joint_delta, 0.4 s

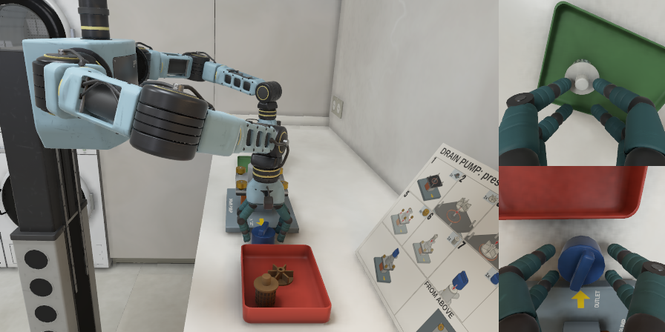R joints 86 45 -105 105 82 -74 -118, 448 -164 33, 0 0 -100, -100 -1 0, 60, tips 19 -38 131, 19 38 131, -19 38 131, -19 -38 131. L joints 83 60 -95 98 85 -80 -31, 485 298 65, 0 0 -100, -35 94 0, 24, tips 18 20 131, 19 -20 131, -19 -19 131, -19 19 131. Torso joints 803. Base. Camera 377 -920 463, 4 94 -34, 100 -3 4

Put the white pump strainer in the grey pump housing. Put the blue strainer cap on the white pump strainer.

R494498496495494507500501t500501500i500500500m500500500r500500500 L493501505500497502499500t500500500i500500500m500500500r500500500 B500500500
